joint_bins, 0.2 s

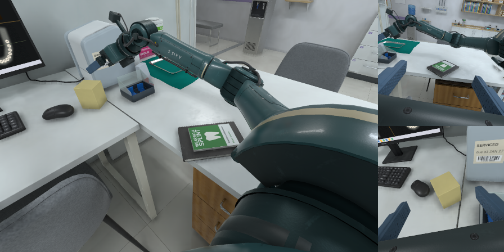R joints 73 48 -53 73 -105 50 -2, 707 -314 987, 80 31 -51, 35 -94 -1, 110. L joints 30 38 -10 132 -70 62 -32, 342 63 1054, 5 -100 -7, -99 -4 -11, 110. Torso joints 277. Camera 87 -63 1215, 52 -57 -64, -74 -67 0

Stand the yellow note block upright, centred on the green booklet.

137 103 125 94 118 120 126 255 128 128 128 128 128 128 128 255 128
